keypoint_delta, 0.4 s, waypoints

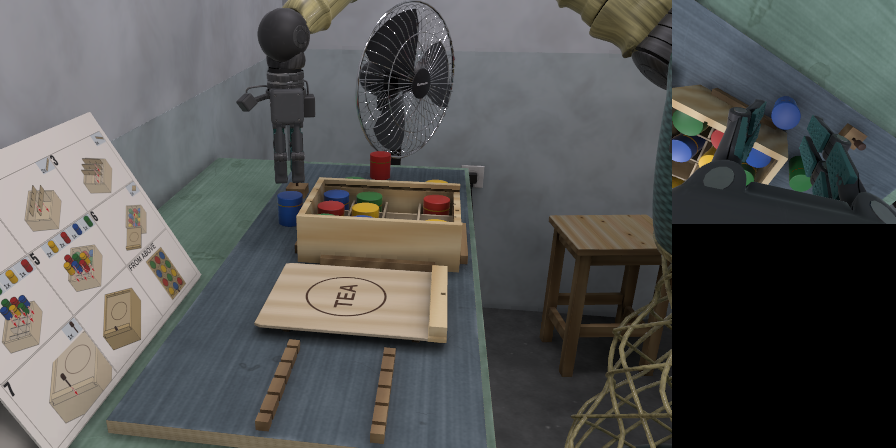R -87 343 1101, 0 100 0, -11 0 99, 57. Base. Camera 469, 0 38 92, 100 1 0

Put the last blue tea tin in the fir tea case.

R501542504498499501499499501 B500500500
